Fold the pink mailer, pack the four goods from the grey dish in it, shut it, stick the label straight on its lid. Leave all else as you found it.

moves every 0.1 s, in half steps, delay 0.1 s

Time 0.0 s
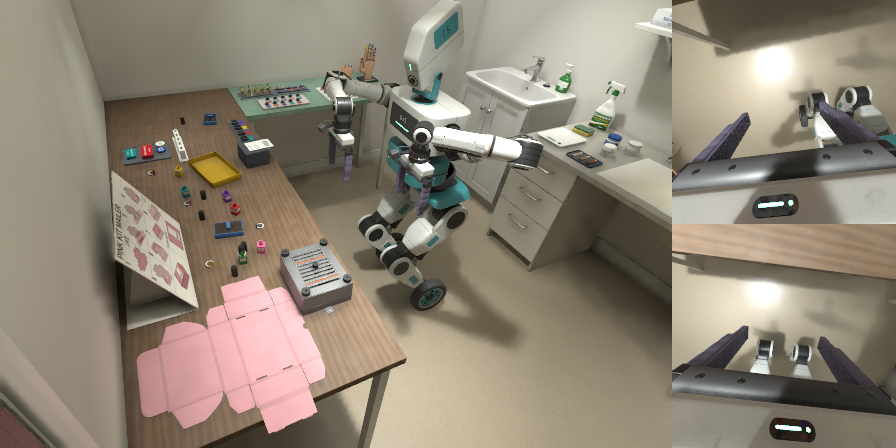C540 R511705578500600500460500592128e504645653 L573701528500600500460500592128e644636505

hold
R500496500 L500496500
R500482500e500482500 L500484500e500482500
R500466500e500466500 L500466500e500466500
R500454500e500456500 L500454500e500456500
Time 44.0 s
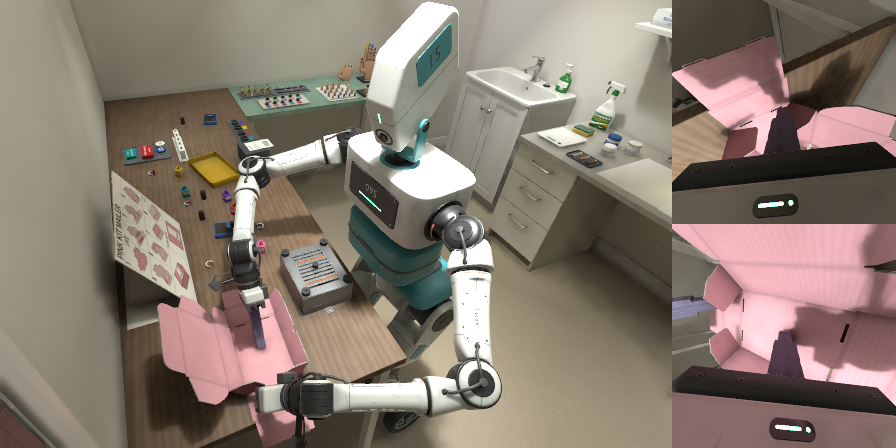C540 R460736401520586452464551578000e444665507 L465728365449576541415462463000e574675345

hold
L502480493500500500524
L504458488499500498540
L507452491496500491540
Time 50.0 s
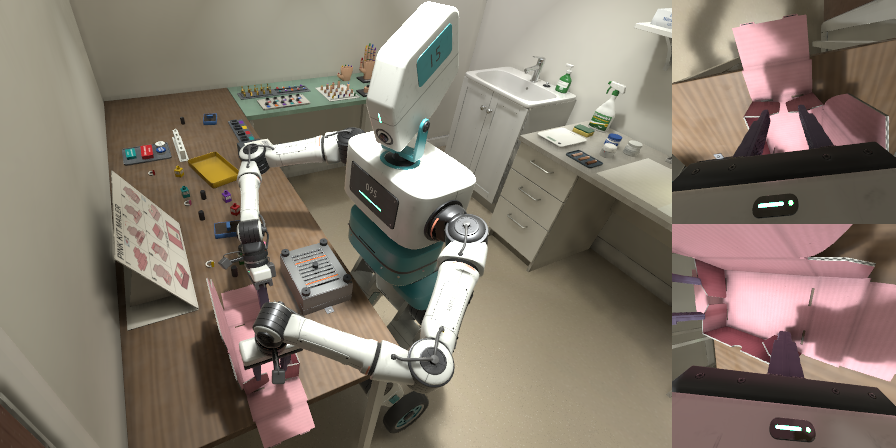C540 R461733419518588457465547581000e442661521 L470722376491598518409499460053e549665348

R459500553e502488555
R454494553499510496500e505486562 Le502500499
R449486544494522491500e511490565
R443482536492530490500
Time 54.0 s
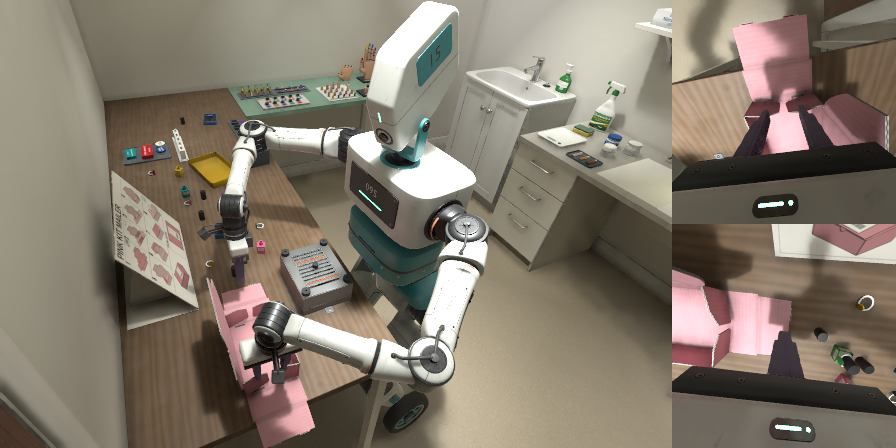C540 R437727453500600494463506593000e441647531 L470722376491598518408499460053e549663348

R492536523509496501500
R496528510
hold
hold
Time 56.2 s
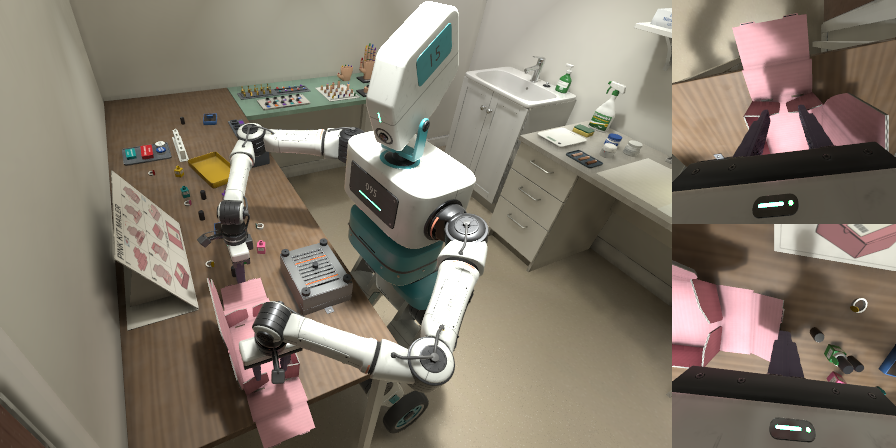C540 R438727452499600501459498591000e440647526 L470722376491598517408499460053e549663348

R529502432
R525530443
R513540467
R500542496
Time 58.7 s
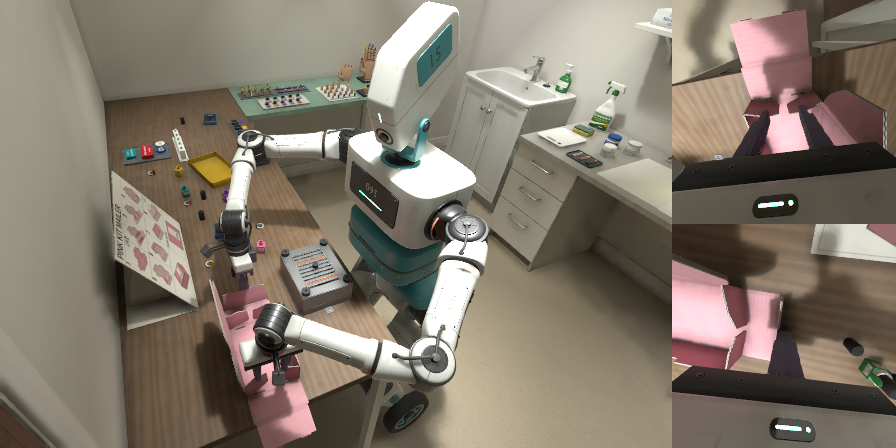C540 R443733440504599489460512591000e440651522 L470722375491598518408498460053e550664348

R500532500520500507500
hold
hold
hold
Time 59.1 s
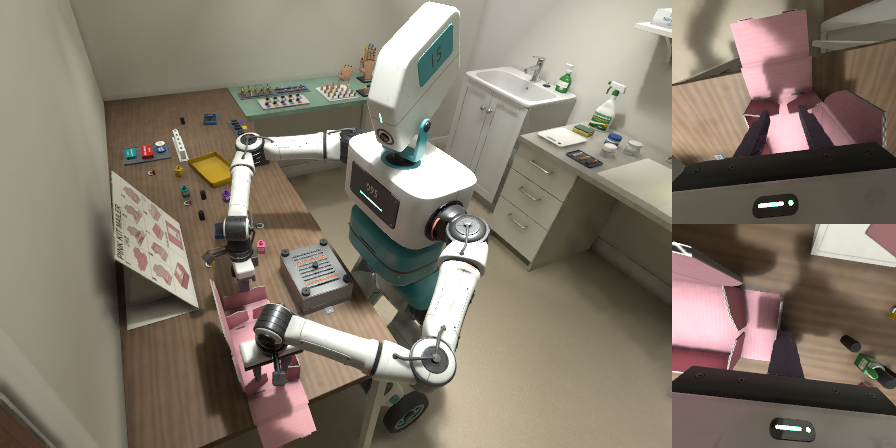C540 R443733440500600498459502591000e440650515 L471722375490598518408498460053e550664348

R499522503501500497500
R499512503499500498500
R500502500497500497500
R499494498496500495500
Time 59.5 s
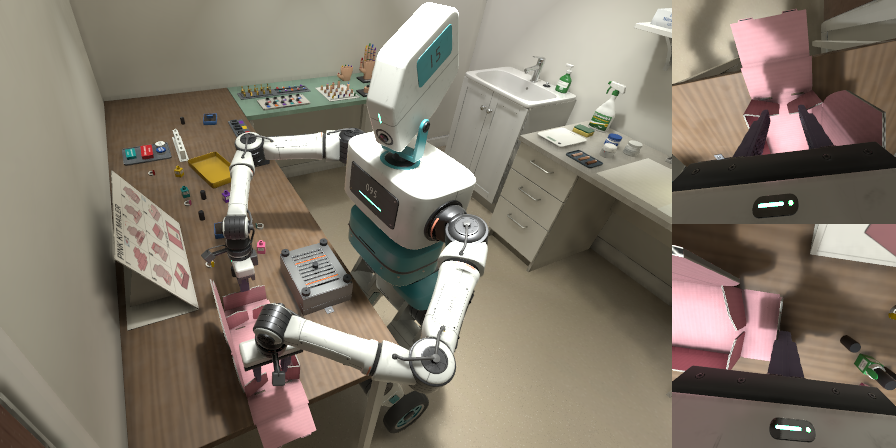C540 R443733440501600496460504591000e440650516 L471722375491598518408499460053e550664348

R500490496491500495500
R500490496484500493500
R500496494477500490500
R502502493474500489500
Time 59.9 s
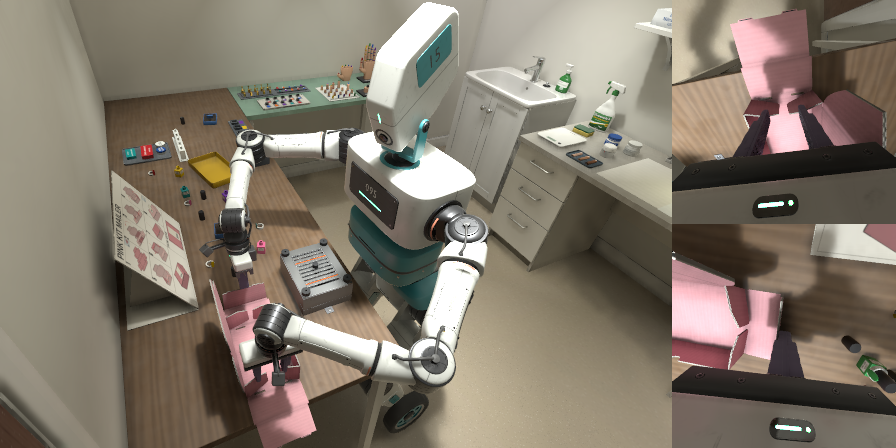C540 R443731440506599487460514591000e440650521 L470722375491598518408499460053e550664348

R501502491474500489500
R502502488477500490500
R500508494484500493500
R500512496
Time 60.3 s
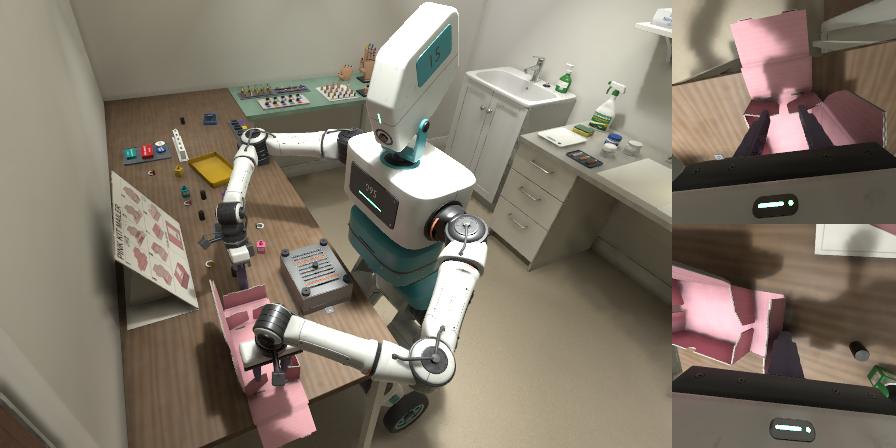C540 R443732440513594470462533586000e442654533 L470722375491598518408499460053e550664348

R500514496
R500516496
R500518496
R500520496
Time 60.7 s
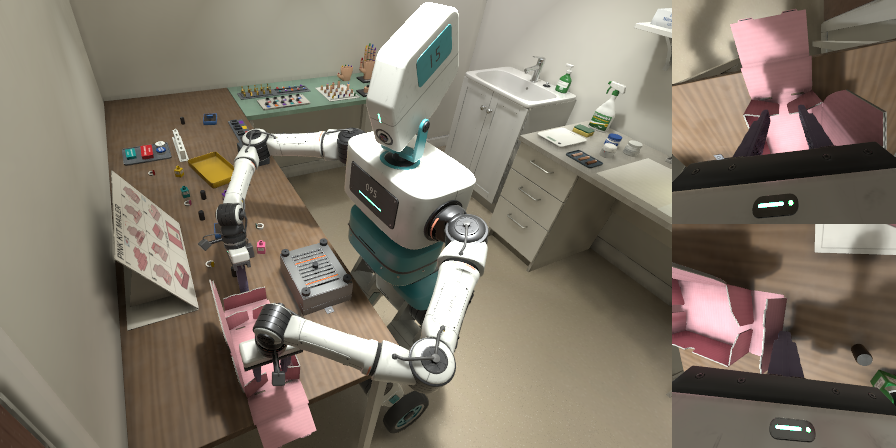C540 R443734440514594468462535586000e442656534 L470722375491598518408499460053e550664348

R500522496
R500522496
hold
hold
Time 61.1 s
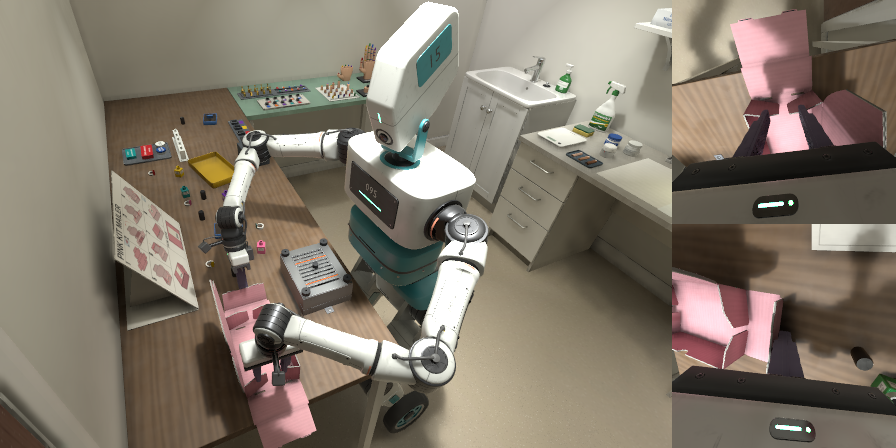C540 R443736440514594468462535586000e442657534 L470722375491598518408499460053e550664348

hold
R504510494512500504500e493488466 L507526495
R502510495525500509500
R503508497531500513500
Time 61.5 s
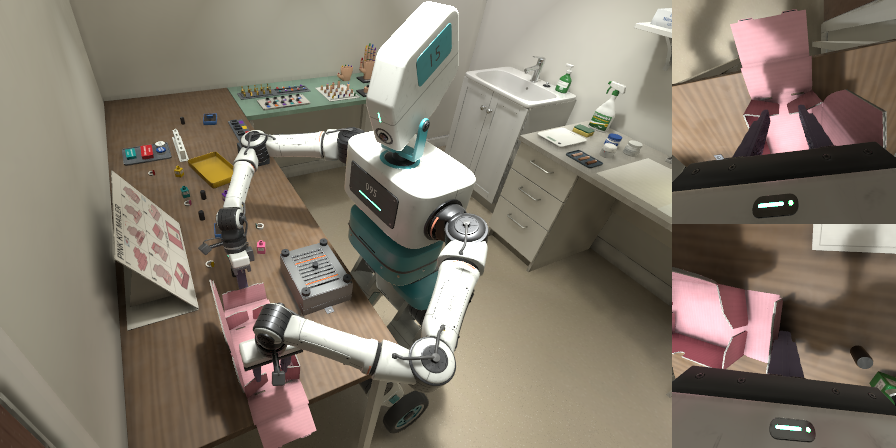C540 R443736440511596475461528588000e442656531 L470722375491598518408499460053e550664348

R501506497531500513500 L508526493
R499504498529500512500
R499502496523500510500
R502502493513500506500
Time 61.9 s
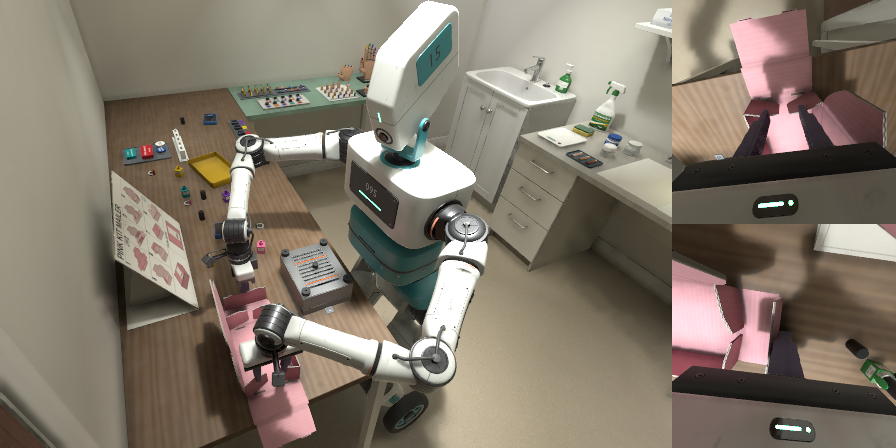C540 R443737440501600496459504591000e440652517 L470722375491598518408499460053e550663348

R502500488503500501510 L509526490
R504492488497500497507
R503482490490500496517
R503478490480500493500
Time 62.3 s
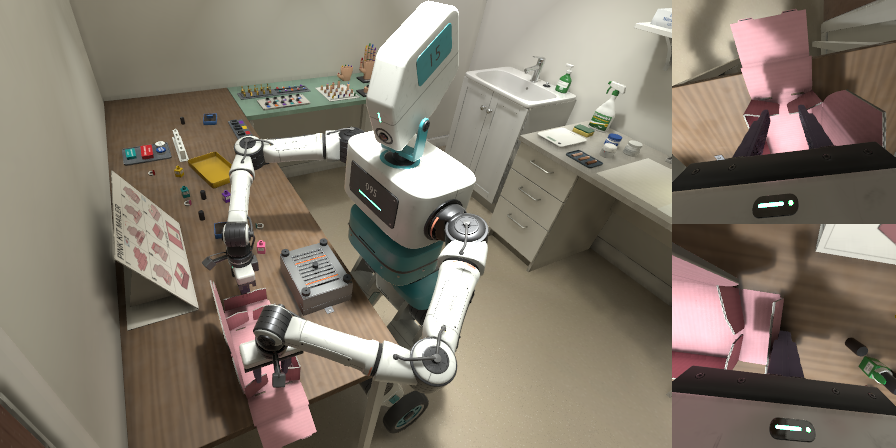C540 R443736439501600498459502591006e441651512 L471722374491598518408499460053e550663348

R501478491471500488520
R503480490465500484500
R503480486464500484511
R505484485464500484500
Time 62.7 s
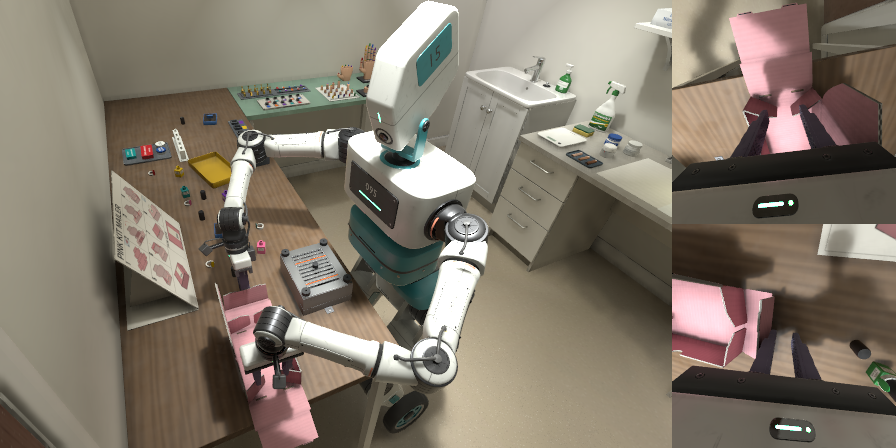C540 R444732439510597478461524589034e441652525 L471722373491598517409499460057e550663347

R507488480461500483508
R507492480464500484500
R509496479464500484507
R509496479464500484500
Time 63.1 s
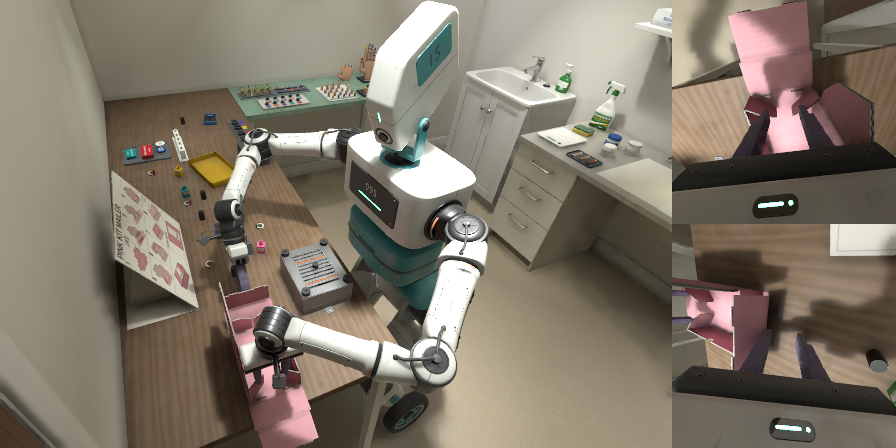C540 R445729435521585452465552578050e443657539 L471723373491598517409499460054e550663347

R509496479465500484507
R509482473466500485500
R511470468467500487500
R513466463480500493500
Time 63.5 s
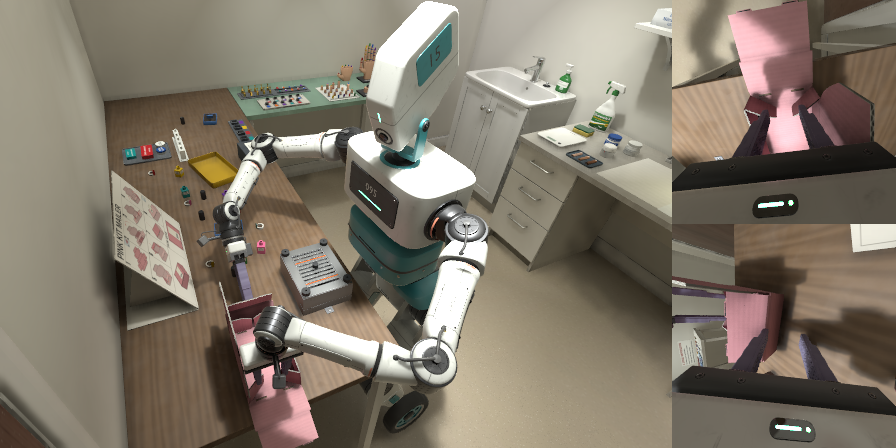C540 R448726430530567432472574561057e447665546 L471723374491598517409499460054e550663347

R517470457497500497500
R518482458515500505500e475470454
R515498468529500512500
R508504477534500515500
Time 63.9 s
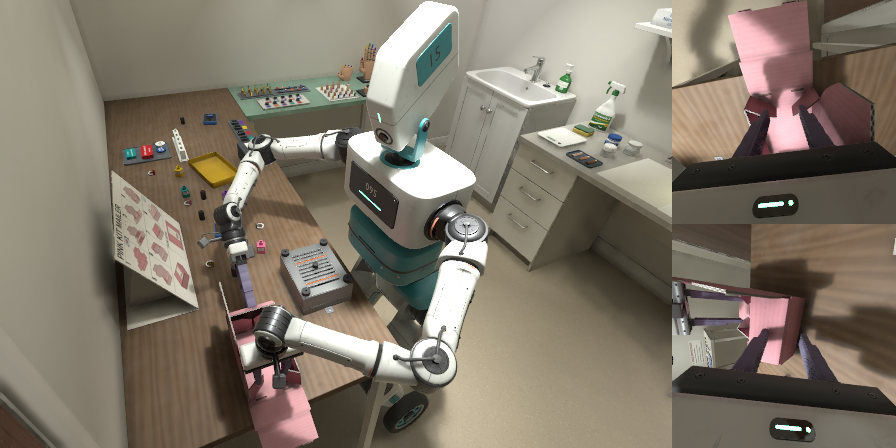C540 R451721422530568433472573562057e446664541 L471723374491598517409499460054e550663347

R505510485536500516500
R502514488536500516500
R503514490536500516494
R501514491536500516500
